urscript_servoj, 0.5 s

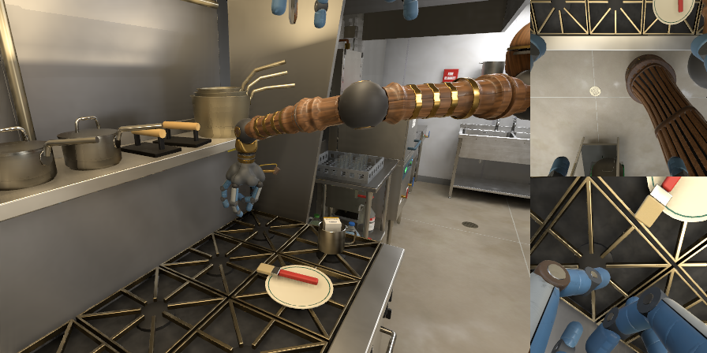R joints -1 89 106 66 86 71 69, 757 -637 1178, 5 -5 -100, 70 71 0, 32, tips 0 -27 179, -25 0 125, 0 25 179, -80 0 179. L joints -1 124 -85 53 -64 113 -28, 668 -121 1731, 0 0 -100, 0 -100 0, 195, tips 0 110 179, 110 0 179, 0 -110 179, -110 0 179. Torso joints 607. Camera 917 374 1629, -22 -93 -31, -97 23 0
servoj([-0.0098, 1.5580, 1.8510, 1.1543, 1.4986, 1.2415, 1.2100]) # right
rq_move(213) # right
set_thumb([0.000, -0.027, 0.179]) # right
set_index([-0.025, 0.000, 0.125]) # right
set_middle([0.000, 0.025, 0.179]) # right
set_ring([-0.080, 0.000, 0.179]) # right
servoj([-0.0221, 2.1629, -1.4769, 0.9292, -1.1231, 1.9771, -0.4960]) # left
rq_move(0) # left
set_thumb([0.000, 0.110, 0.179]) # left
set_index([0.110, 0.000, 0.179]) # left
set_middle([0.000, -0.110, 0.179]) # left
set_ring([-0.110, 0.000, 0.179]) # left
set_torso([0.607])

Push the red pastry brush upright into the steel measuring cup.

servoj([-0.1133, 1.5694, 1.8871, 1.3676, 1.5837, 1.1494, 1.0547]) # right
rq_move(210) # right
set_middle([0.000, 0.027, 0.179]) # right
servoj([-0.0181, 2.1637, -1.4748, 0.9337, -1.1215, 1.9763, -0.4947]) # left
